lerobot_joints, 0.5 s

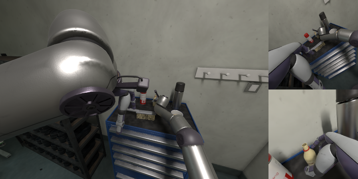R joints -18 64 48 -76 28 131, 857 -47 1029, 60 52 -61, 66 -75 1, 36, tips 17 11 137, 26 91 138, 6 36 99, -11 30 88. L joints -66 -2 94 -40 87 57, 307 94 1266, 0 0 -100, -100 6 0, 106, tips 17 12 136, 28 -115 137, 5 -116 138, -18 -116 134. Camera 61 18 1480, 90 17 -40, 19 -98 0
{"right_j1.pos": -17.8, "right_j2.pos": 64.1, "right_j3.pos": 48.4, "right_j4.pos": -75.9, "right_j5.pos": 28.4, "right_j6.pos": 131.2, "right_grip.pos": 34, "right_thumb_x.pos": 16.5, "right_thumb_y.pos": 10.8, "right_thumb_z.pos": 136.8, "right_index_x.pos": 26.1, "right_index_y.pos": 90.9, "right_index_z.pos": 138.3, "right_middle_x.pos": 5.5, "right_middle_y.pos": 36.2, "right_middle_z.pos": 98.9, "right_ring_x.pos": -10.9, "right_ring_y.pos": 30.4, "right_ring_z.pos": 87.7, "left_j1.pos": -65.7, "left_j2.pos": -1.8, "left_j3.pos": 93.7, "left_j4.pos": -40.3, "left_j5.pos": 86.9, "left_j6.pos": 57.1, "left_grip.pos": 100, "left_thumb_x.pos": 16.5, "left_thumb_y.pos": 12.1, "left_thumb_z.pos": 135.8, "left_index_x.pos": 28.4, "left_index_y.pos": -114.9, "left_index_z.pos": 137.3, "left_middle_x.pos": 5.5, "left_middle_y.pos": -115.6, "left_middle_z.pos": 137.8, "left_ring_x.pos": -17.6, "left_ring_y.pos": -116.1, "left_ring_z.pos": 133.8}

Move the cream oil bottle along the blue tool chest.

{"right_j1.pos": -17.8, "right_j2.pos": 64.2, "right_j3.pos": 48.2, "right_j4.pos": -76.2, "right_j5.pos": 28.5, "right_j6.pos": 131.5, "right_grip.pos": 26, "right_thumb_x.pos": 16.5, "right_thumb_y.pos": 17.8, "right_thumb_z.pos": 136.8, "right_index_x.pos": 26.0, "right_index_y.pos": 84.8, "right_index_z.pos": 138.3, "right_middle_x.pos": 5.5, "right_middle_y.pos": 35.6, "right_middle_z.pos": 98.6, "right_ring_x.pos": -10.9, "right_ring_y.pos": 30.5, "right_ring_z.pos": 88.2, "left_j1.pos": -65.7, "left_j2.pos": -1.8, "left_j3.pos": 93.7, "left_j4.pos": -40.2, "left_j5.pos": 86.9, "left_j6.pos": 57.1, "left_grip.pos": 100, "left_thumb_x.pos": 16.5, "left_thumb_y.pos": 12.1, "left_thumb_z.pos": 135.8, "left_index_x.pos": 28.4, "left_index_y.pos": -114.9, "left_index_z.pos": 137.3, "left_middle_x.pos": 5.5, "left_middle_y.pos": -115.6, "left_middle_z.pos": 137.8, "left_ring_x.pos": -17.6, "left_ring_y.pos": -116.1, "left_ring_z.pos": 133.8}
